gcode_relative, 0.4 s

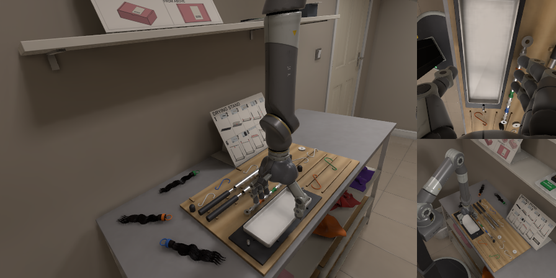R 442 -27 78, -1 -1 -100, 95 -32 -1, 114, tips 0 -70 176, 30 68 178, 0 67 178, -30 67 178. Base. Camera 314 541 588, 49 -76 -42, -86 -49 -12

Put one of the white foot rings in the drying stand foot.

G91 G1 X0.0 Y0.0 Z0.0 A0.0 B0.0 C0.0 S152.3
M100 (thumb) 0.0 -22.0 -0.1
M100 (index) 0.0 51.9 -17.5
M100 (middle) 0.0 20.2 0.4
M100 (ring) 0.0 53.6 -18.6
